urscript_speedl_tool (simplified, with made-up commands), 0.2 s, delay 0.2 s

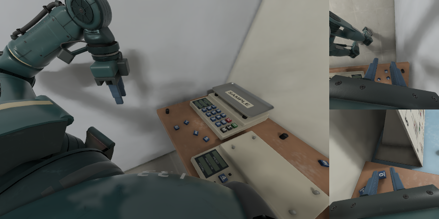R 794 446 -187, 50 72 -47, -68 -1 -74, 31. L -143 218 285, 0 100 -2, -7 2 100, 32. Base. Camera 497, 0 70 72, 100 0 0

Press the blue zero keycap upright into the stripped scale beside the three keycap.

right: speedl(in_tool([-0.001, 0.001, 0.002, 0.00, 0.00, 0.00]), a=5)
right: rq_move(184)
left: speedl(in_tool([0.000, 0.000, 0.000, 0.00, 0.00, 0.00]), a=5)
left: rq_move(182)
set_base([0.000, 0.000, 0.00])
